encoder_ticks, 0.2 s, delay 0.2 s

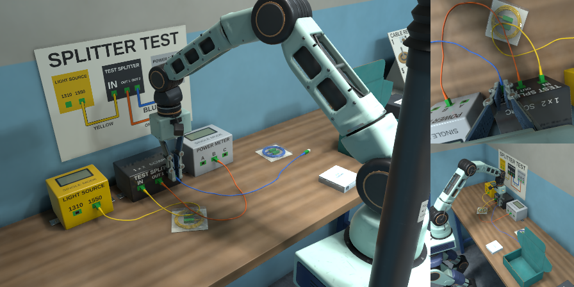R joints -16 40 9 83 -6 58 19, 558 217 56, 0 1 -100, -13 99 1, 8. Torso joints 314. Base. Camera -343 555 617, 79 -41 -45, -48 -88 -4
1864,2501,2149,2991,1979,2703,2260,8,314,0,0,2048

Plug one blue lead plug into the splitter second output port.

1860,2501,2147,2989,1977,2708,2264,28,314,0,0,2048
